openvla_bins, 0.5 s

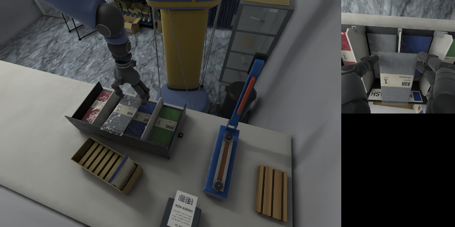R -179 -72 804, -1 62 78, 94 26 -20, 97, tips 0 -60 177, 15 59 178, -15 59 178. Base. Camera 756, -5 -54 -84

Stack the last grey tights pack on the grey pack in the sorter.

128 128 128 128 128 128 135 128 131 128 128 125 128 128 125 127 128 128 128
